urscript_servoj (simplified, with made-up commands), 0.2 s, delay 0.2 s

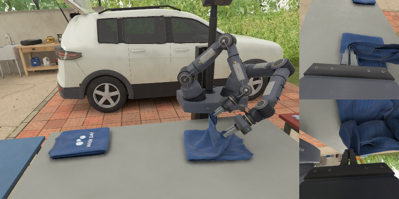R joints -66 65 -30 105 -21 69 -28, 331 -91 154, -4 -76 -65, 100 -8 3, 4. L joints 3 71 31 68 1 47 -88, 545 -114 148, -15 -76 -64, -99 16 4, 4. Torso joints 581. Base. Camera 1459 -561 747, -92 6 -38, 9 99 -5
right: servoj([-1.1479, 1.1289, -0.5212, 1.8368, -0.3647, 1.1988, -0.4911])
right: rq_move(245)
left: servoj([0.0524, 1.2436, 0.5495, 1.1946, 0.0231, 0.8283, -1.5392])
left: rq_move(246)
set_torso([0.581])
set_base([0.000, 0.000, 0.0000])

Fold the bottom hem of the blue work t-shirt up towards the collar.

right: servoj([-1.1299, 1.2733, -0.4757, 1.7181, -0.3303, 1.2174, -0.4544])
right: rq_move(255)
left: servoj([0.1228, 1.2978, 0.5343, 1.1873, 0.0532, 0.8267, -1.6539])
left: rq_move(255)
set_base([0.000, 0.000, 0.0001])
